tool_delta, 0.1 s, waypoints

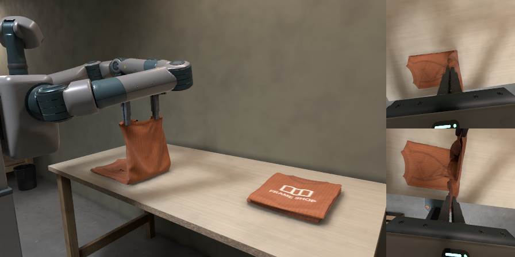R -314 212 1270, 1 100 -1, 77 -1 -64, 6. L -198 213 1411, 1 100 0, 77 -1 -64, 3. Base. Camera 503, -1 19 98, 100 3 0

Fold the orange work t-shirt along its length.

R500475509501500500501 L501476508503500499497 B500500500
